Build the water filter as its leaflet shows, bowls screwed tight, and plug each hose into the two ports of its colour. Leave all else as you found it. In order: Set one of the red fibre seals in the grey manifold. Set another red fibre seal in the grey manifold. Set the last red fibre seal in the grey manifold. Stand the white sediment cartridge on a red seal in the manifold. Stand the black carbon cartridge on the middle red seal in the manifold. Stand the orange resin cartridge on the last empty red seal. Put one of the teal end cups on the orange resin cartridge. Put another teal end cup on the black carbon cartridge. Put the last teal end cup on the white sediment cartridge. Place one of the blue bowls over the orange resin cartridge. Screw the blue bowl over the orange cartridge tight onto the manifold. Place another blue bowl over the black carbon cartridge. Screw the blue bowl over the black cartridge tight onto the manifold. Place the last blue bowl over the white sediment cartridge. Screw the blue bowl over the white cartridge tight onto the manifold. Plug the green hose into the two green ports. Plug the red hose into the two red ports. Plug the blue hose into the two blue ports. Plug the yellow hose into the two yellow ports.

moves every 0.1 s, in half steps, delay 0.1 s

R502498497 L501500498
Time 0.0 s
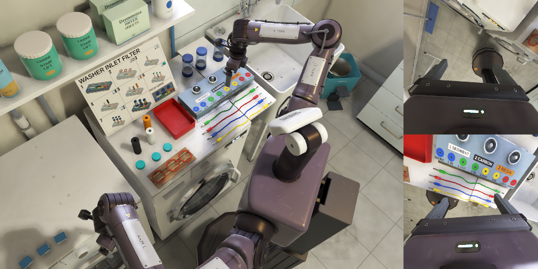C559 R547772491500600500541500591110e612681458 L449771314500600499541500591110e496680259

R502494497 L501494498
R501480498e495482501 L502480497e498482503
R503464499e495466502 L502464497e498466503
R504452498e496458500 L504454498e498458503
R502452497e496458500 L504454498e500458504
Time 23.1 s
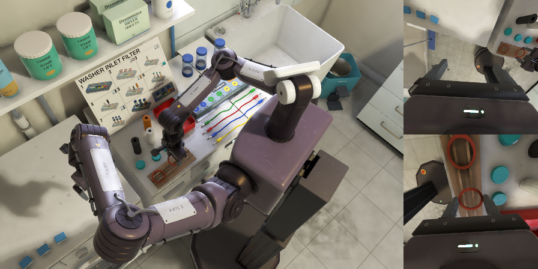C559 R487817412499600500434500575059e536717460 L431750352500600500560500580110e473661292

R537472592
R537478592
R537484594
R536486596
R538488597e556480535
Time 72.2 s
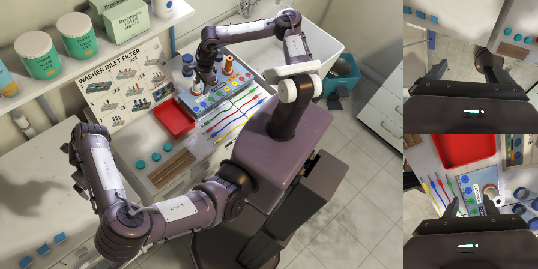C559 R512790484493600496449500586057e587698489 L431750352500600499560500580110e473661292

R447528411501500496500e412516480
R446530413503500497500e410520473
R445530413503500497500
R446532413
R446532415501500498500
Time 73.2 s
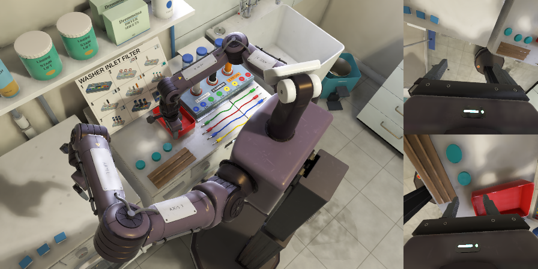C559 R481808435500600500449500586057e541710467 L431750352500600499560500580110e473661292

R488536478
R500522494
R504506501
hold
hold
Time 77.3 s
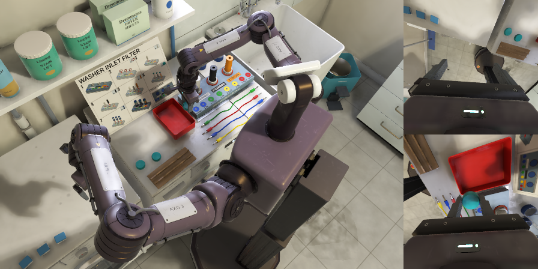C559 R500794466500600500449500586041e564696483 L431750352500600500560500580110e473661292

R564482588
R562484587
R562484587e562486510
R562484587
R560482587
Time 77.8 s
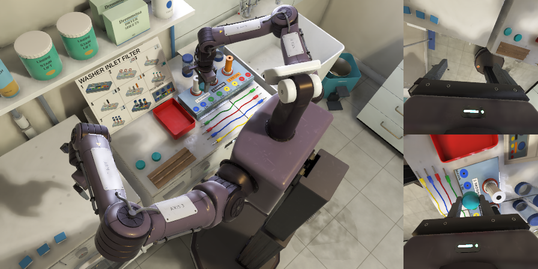C559 R517789491500600500449500586041e585694489 L431750352500600499560500580110e473661292

R560484587
R559486588
R557486590
R557486590e517494499
R555486587e511496499
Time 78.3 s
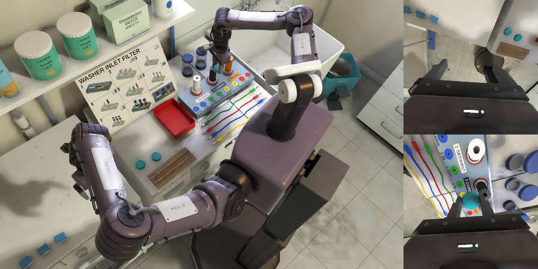C559 R533786516500600499449500586041e598693489 L431750352500600499560500580110e473661292

R554486587502500501500e500498500
R551494580e491506502
R545498572
R532510547
R516518524
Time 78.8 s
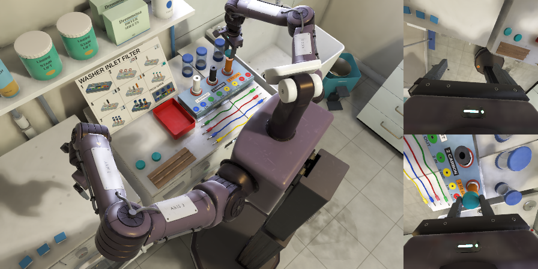C559 R547784538499600500449500586041e600694489 L431750352500600499560500580110e473661292

R507514506
hold
hold
hold
hold
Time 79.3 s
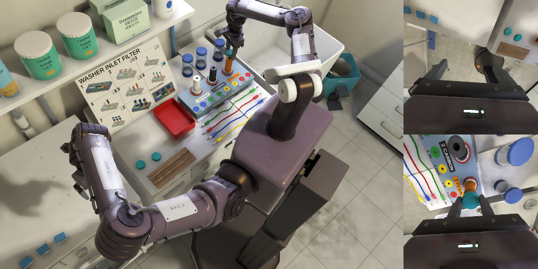C559 R548787540500600500449500586041e598695489 L431750352500600499560500580110e473661292

hold
R499498496
hold
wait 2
R502518494
R500534492
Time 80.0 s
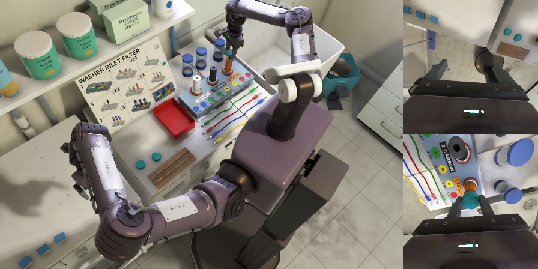C559 R548787540500600500449500586041e598695489 L431750352500600499560500580110e473661292

R499532496
R501522498
R501518498
R501520496
R501522496
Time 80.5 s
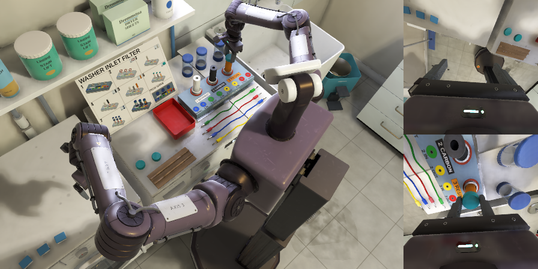C559 R547795539500600500449500586041e597698489 L431750352500600499560500580110e473661292

R503524497
R503526497
hold
R503516497
R503506497
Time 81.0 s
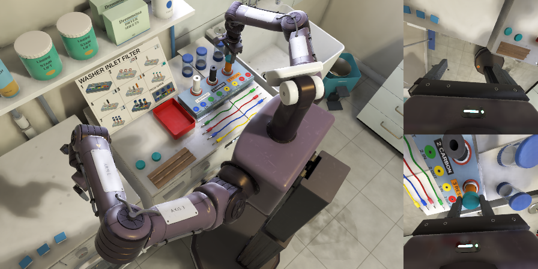C559 R547796539500600501449499586041e596699490 L431750351500600500560500580110e472661293

R503504497
hold
hold
hold
R503504497498500499516
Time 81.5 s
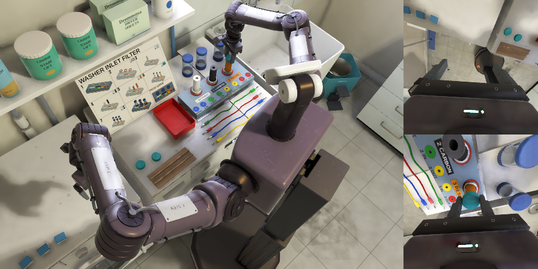C559 R547796539500600501449499586041e597699490 L431750352500600499560500580110e473661292

hold
hold
hold
hold
hold
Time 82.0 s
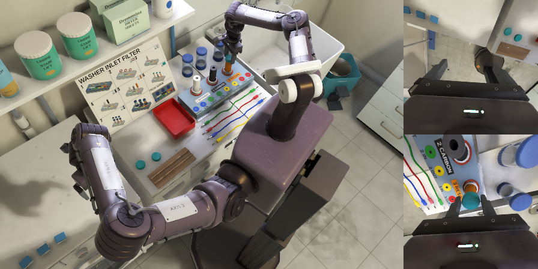C559 R547796539500600500449500586054e597699490 L431750352500600499560500580110e473661292

R501494496
R500474494
R495456488502500501500
R483456459
R466468432e507482498
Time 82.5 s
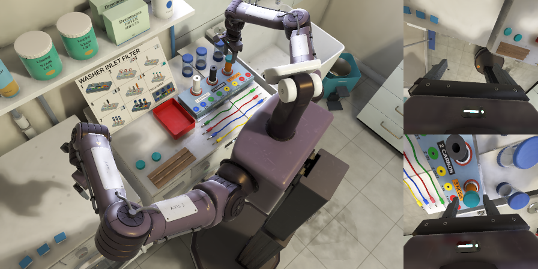C559 R547792538500600500449500586057e598697489 L431750352500600499560500580110e473661292

R454480415499500502500e502488499
R452490409e498492499
R453498407498500501500
R449500406497500503500
R451504406496500505500
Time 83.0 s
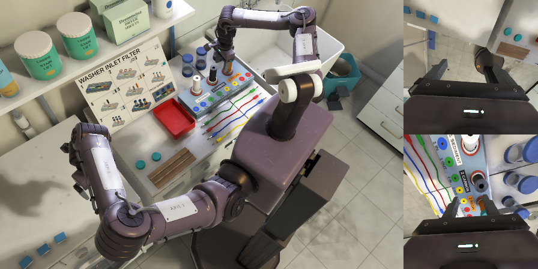C559 R535787516499600500449499586057e601694489 L431750352500600499560500580110e473661292

R450508408
R448510409497498503500
R446510409496498505500e454498499
R447514411496500505500
R446514413497500503500
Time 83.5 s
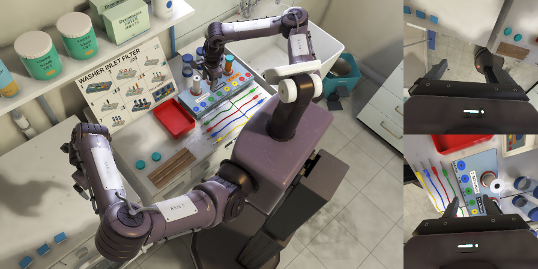C559 R520790491495600497448500586057e593695489 L431750352500600499560500580110e473661292

R446518413497500503500
R444520415496500505500
R444520415496500505500
R443522416496500505500e428512483
R441522418498500506500
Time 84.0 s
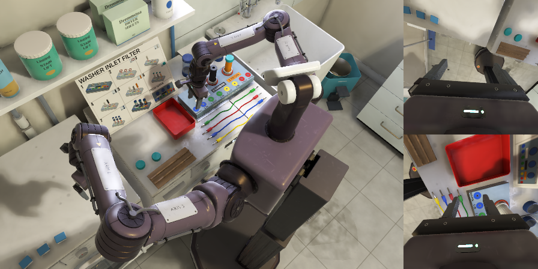C559 R504795467491599495449500586057e577699488 L431750352500600499560500580110e473662292

R441524418498500506500
R443524418
R442520420497500503500
R442522420496500505500e431522459
R443522418e427520449
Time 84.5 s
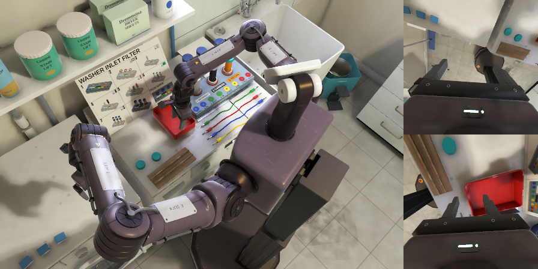C559 R486802445488599493449500586057e557705480 L431750352500600500560500580110e473661292

R442522420499500504500e429524444
R442524420e435526439
R449528426499500504500e440532436
R455530434e448528437
R473534459
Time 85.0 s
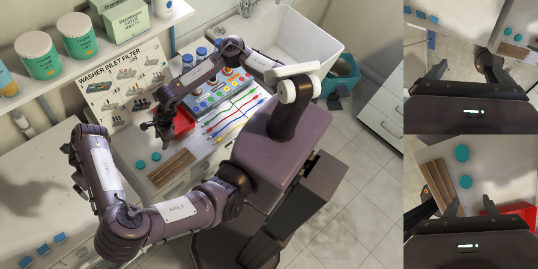C559 R470809422485599491449500586057e538711464 L431750352500600500560500580110e473661292

R489534480
R497520495
hold
hold
hold
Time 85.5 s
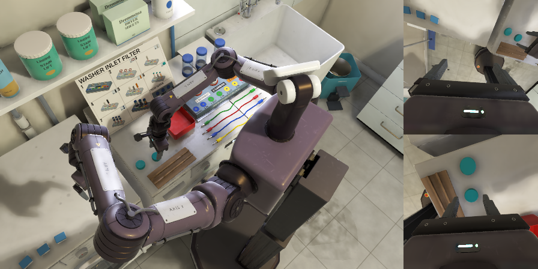C559 R465816417485598491449500586057e534716458 L431750352500600499560500580110e473661292

hold
hold
R504498501
R505498504
hold
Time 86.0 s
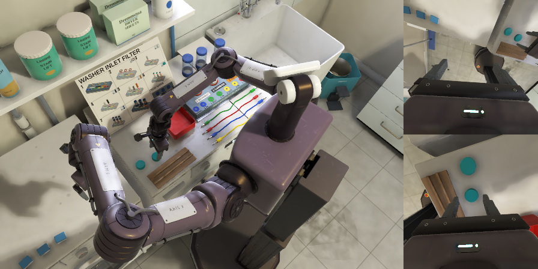C559 R465816416485598491449500586057e534716458 L431750352500600500560500580110e473661292

hold
hold
R502516501
R502534501
R502540499
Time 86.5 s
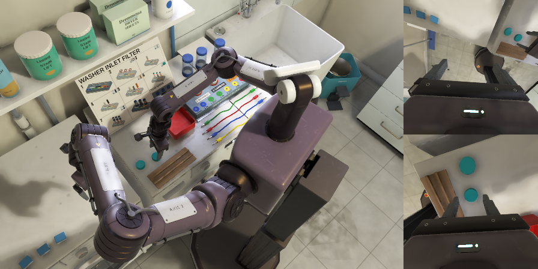C559 R465817417485598491449500586057e534716457 L431750352500600500560500580110e473661292

R500538500
R502534501
R502526501
R502512499
hold
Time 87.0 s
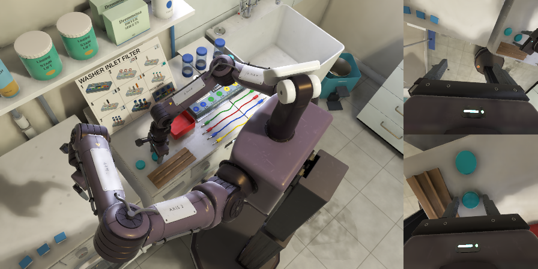C559 R465827417485598491449500586057e533723454 L431750352500600500560500580110e473661292

hold
R504498501500500500473
hold
hold
hold
hold
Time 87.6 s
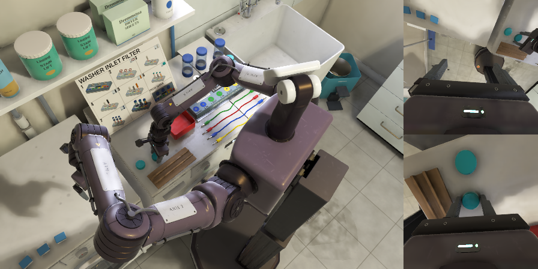C559 R465828417485598491449500586042e533723454 L431750352500600500560500580110e473661292

hold
R504494501
R505474504
R511452514
R525444541e520460544
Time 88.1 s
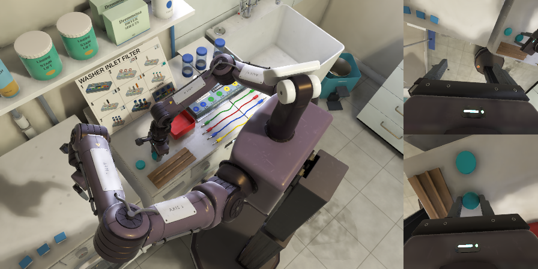C559 R465824417485598491449500586041e534722455 L431750352500600500560500580110e473661292

R541444566
R549448579
R553454582
R553458582
R551460582e557466546
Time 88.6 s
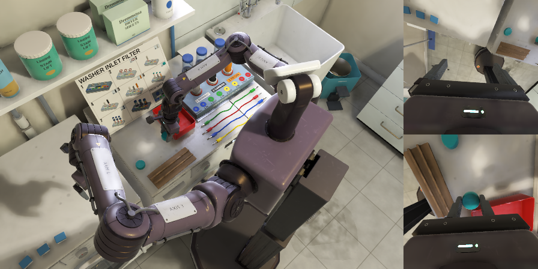C559 R476810437484598491449500586041e546711472 L431750352500600499560500580110e473661292

R553462582e560464543 Le496500507
R555462583
R554462585
R552460586
R552464584
